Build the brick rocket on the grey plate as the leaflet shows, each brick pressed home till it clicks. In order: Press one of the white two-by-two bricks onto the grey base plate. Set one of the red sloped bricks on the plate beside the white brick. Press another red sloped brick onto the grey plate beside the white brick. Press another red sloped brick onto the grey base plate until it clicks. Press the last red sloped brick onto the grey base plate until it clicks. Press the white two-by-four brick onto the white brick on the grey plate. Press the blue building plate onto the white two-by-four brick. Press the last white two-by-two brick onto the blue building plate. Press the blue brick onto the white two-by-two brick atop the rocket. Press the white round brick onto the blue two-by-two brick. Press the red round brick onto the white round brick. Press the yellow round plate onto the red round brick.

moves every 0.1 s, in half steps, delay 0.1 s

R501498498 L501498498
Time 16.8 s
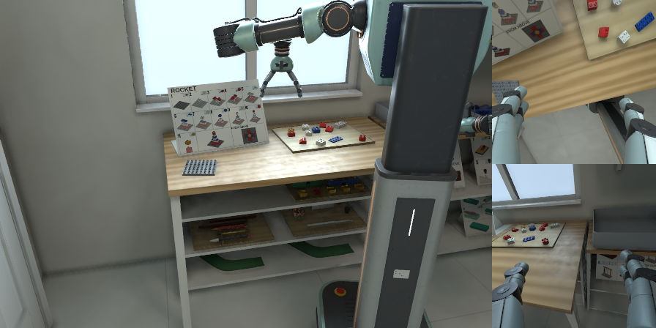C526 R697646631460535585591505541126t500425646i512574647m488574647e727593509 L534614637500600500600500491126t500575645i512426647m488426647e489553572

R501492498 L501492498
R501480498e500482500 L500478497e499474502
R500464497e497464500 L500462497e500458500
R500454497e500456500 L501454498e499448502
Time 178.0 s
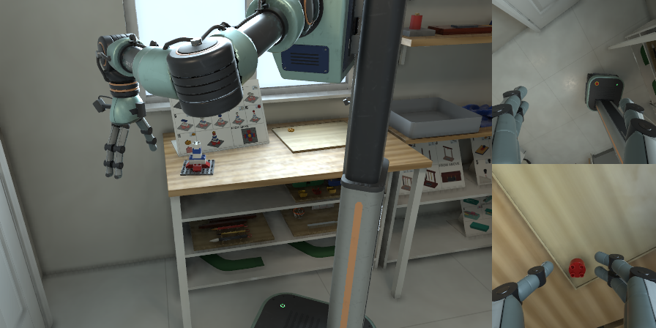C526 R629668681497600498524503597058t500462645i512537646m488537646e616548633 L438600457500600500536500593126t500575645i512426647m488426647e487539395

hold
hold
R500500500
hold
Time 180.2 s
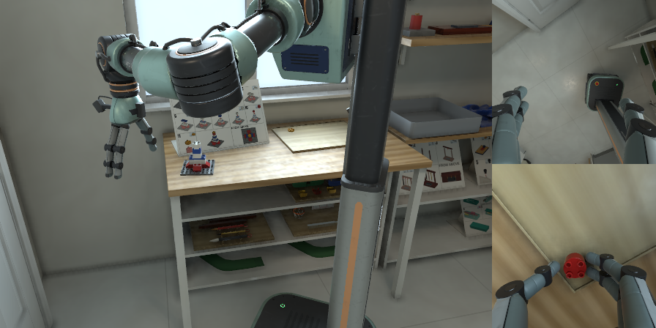C526 R632677680500600500526500597035t500472645i512524647m488524646e613562628 L437600457500600500536500593126t500575645i512426647m488426647e487539395

Rt500504500i500495500m500495500
Rt500504500i500495500m500495500
R500494500t500499500i500495500m500495500
R492474505t500506499i500496499m500496499
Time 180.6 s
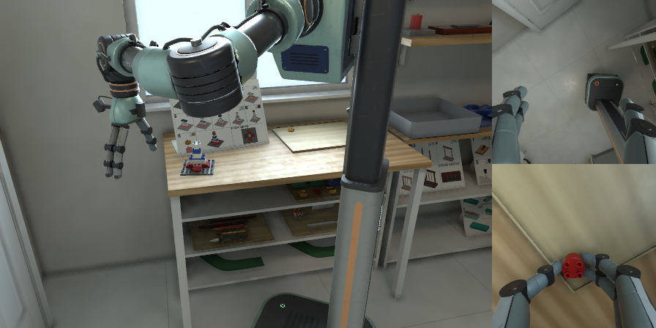C526 R632677681500600500526500597026t500475645i512519647m488519647e613562628 L438600457500600500536500593126t500575645i512426647m488426647e487539395

R479456509499498502500t500520493i500487495m500487495
R453454506497492508500t500532485i500479490m500479490
R428464499496484516500t500533483i500476488m500475488
R413480487497478520500t500533483i500474488m500474488
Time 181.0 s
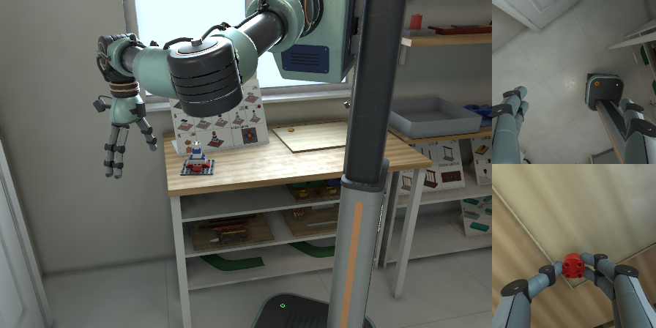C526 R627670682498600500524501597022t500478645i512517646m488517646e616551632 L438600457500600500536500593126t500575645i512426647m488426647e487539395

R409496481498474518500
R404498490495474507500
R399492501492476493500
R398488505492482482500
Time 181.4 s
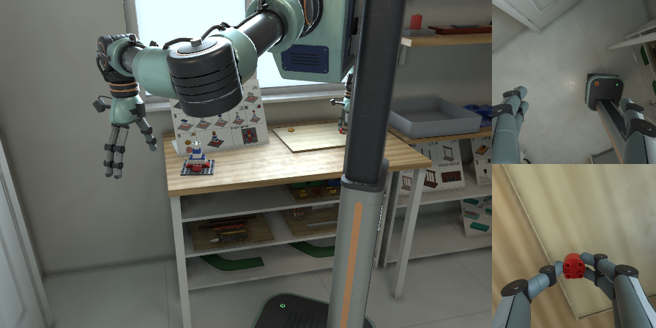C526 R607667679488599495505505600021t500478644i512516646m488517646e613543638 L438600457500600500536500593126t500575645i512426647m488426647e487539395

R399486503491486478500
R401482502495494479500
R401478497501500485500
R400476489507504494500
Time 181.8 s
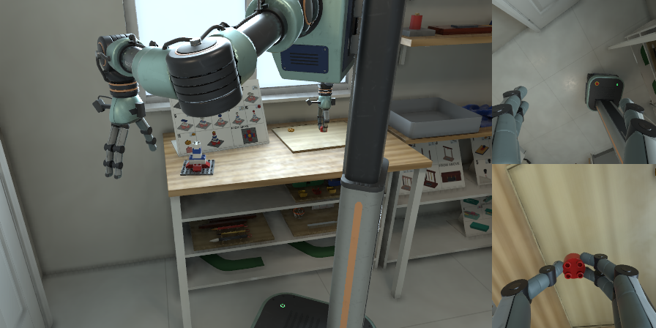C526 R584665680503599489496511599021t500478644i512516646m488517646e605543643 L437600457500600500536500593126t500575645i512426647m488426647e487539395

R399478480513506500500
R402482470518508504500
R403484462521510508500
R403482458523514506500
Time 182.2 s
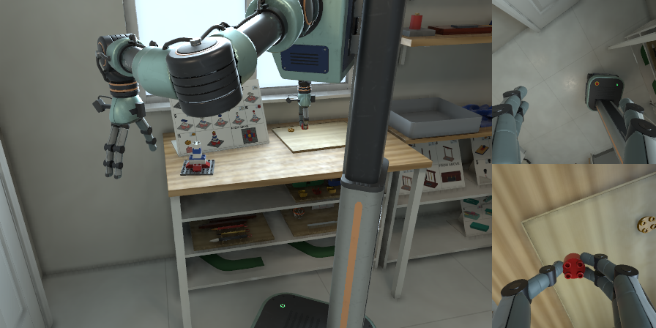C526 R562660676505600498500502600021t500478644i512516646m488517646e601542646 L437600457500600500536500593126t500575645i512426647m488426647e487539395

R408480455525518507500
R408480455529520509500
R409480452528520506500
R409482447523516506500
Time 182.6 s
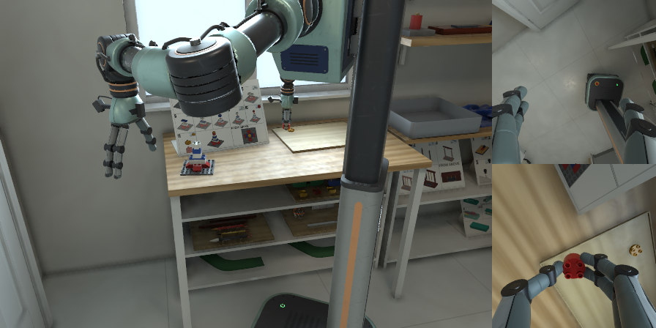C526 R541657667501599516512484598021t500478644i512516646m488517646e604553641 L437600457500600500536500593126t500575645i512426647m488426647e487539395

R410484443519510505500
R415486437512504502500
R419490432506498502500
R423494431500494500500
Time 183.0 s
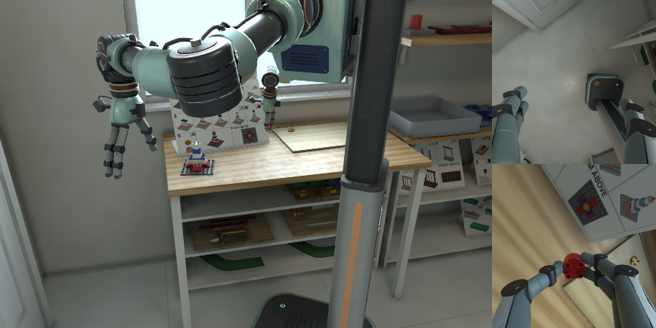C526 R521653654499596529521472594021t500478644i512516646m488517646e598582621 L437600457500600500536500593126t500575645i512426647m488426647e487539395

R421494430496490500500
R419494436494488500500
R416496439490486498500
R411494448486486497500t500532484m500473487
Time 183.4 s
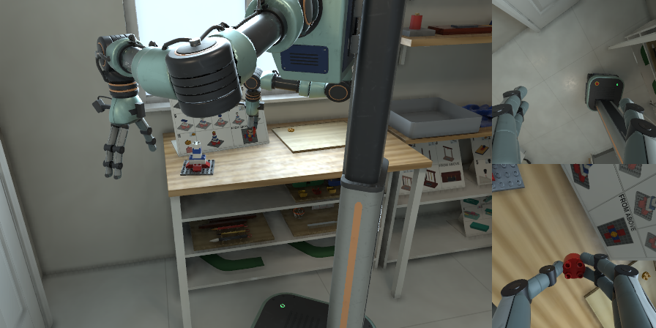C526 R503652639497596527515474595021t500478644i512516646m488517646e581598601 L437600457500600500536500593126t500575645i512426647m488426647e487539395

R405492456482488496500
R404490465480490497500
R402488470480490497500
R402486472480492497500
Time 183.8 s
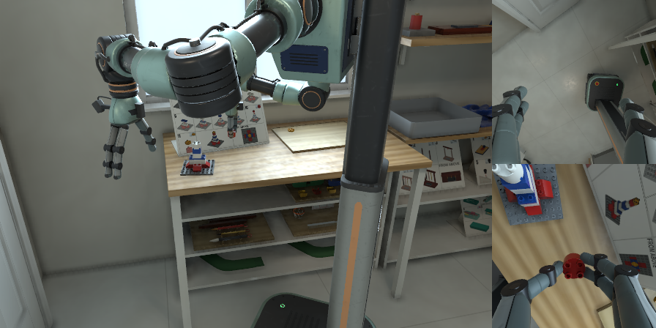C526 R482650629498599515505486599021t500478644i512516646m488517646e557602593 L437600456500600500536500593126t500575645i512426647m488426647e487539395

R400484471482492498500
R404486465488494498500
R411488459494494500500
R439494458497496503500
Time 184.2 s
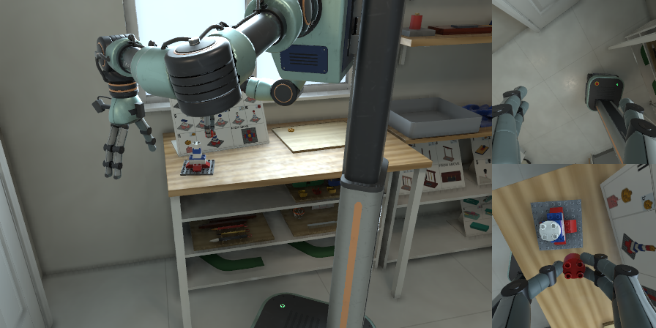C526 R460648622501600502499498600021t500478644i512516646m488517646e534596591 L437600457500600500536500593126t500575645i512426647m488426647e487539395

R466502464
R489504479501498503500
hold
R502498501
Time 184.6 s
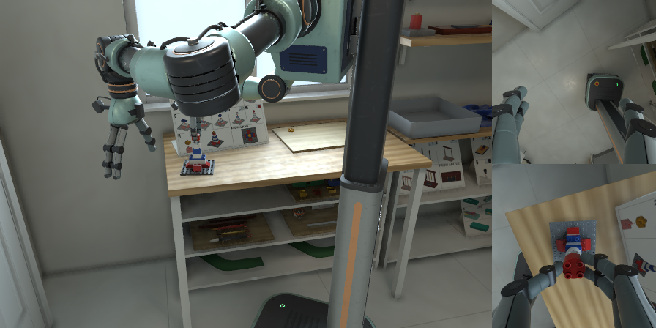C526 R451648614500600501497499600021t500478644i512516646m488517646e526593586 L437600457500600500536500593126t500575645i512426647m488426647e487539395

hold
hold
hold
R504498501
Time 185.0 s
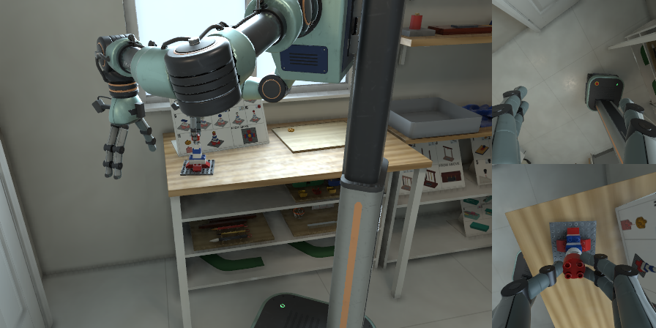C526 R451648614500600501497499600021t500478644i512516646m488517646e526593586 L437600457500600500536500593126t500575645i512426647m488426647e487539395

R506500502
hold
R504498501
hold
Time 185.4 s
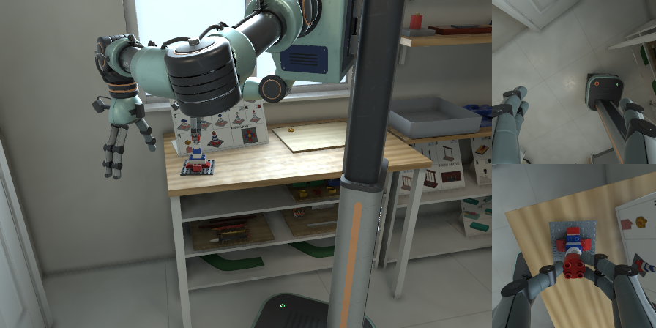C526 R451648614500600501497499600021t500478644i512516646m488517646e526593586 L437600457500600500536500593126t500575645i512426647m488426647e487539395

hold
R504506501503500499500
R504512501
R502514501503500499500
R502510501
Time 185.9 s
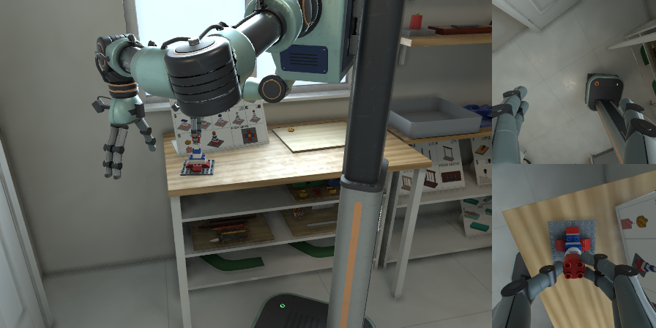C526 R451650614500600502497498600021t500478644i512516646m488517646e526593586 L437600457500600500536500593126t500575645i512426647m488426647e487539395

R502504501
R504500501
hold
hold
R502504501
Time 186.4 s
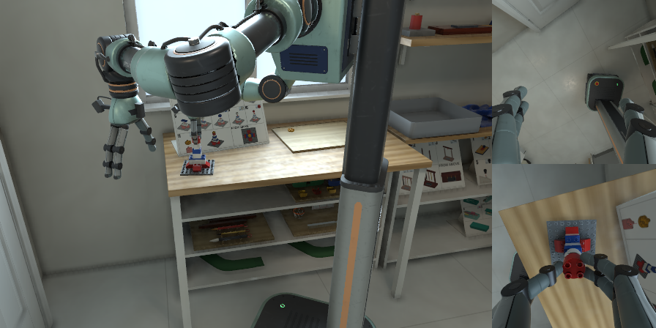C526 R451651614501600503497497600021t500478644i512516646m488517646e526593586 L437600457500600500536500593126t500575645i512426647m488426647e487539395

R502506501
R504510501
R504516501
R504520501
R504518501
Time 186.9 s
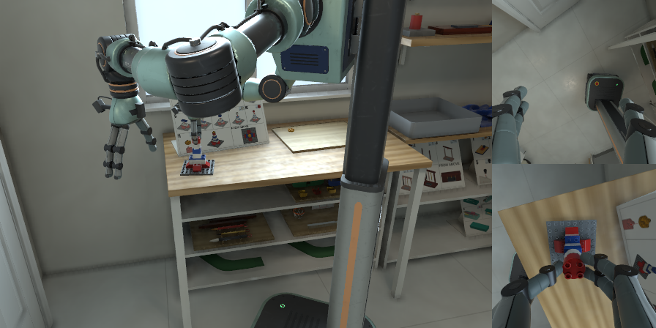C526 R451652614500600503497497600021t500478644i512516646m488517646e526593586 L437600456500600500536500593126t500575645i512426647m488426647e487539395

R504518501
hold
hold
R504508501t500525489i500480492m500480492
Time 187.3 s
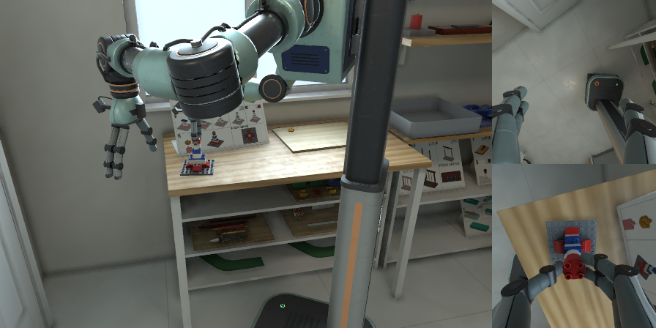C526 R451652614500600503497497600021t500478644i512516646m488517646e525593586 L438600456500600500536500593126t500575645i512426647m488426647e487539395

R504500501t500509497i500493498m500493498
R502498501t500499500i500501500m500501500
Rt500498500i500502500m500502500
Rt500498500i500503500m500503500
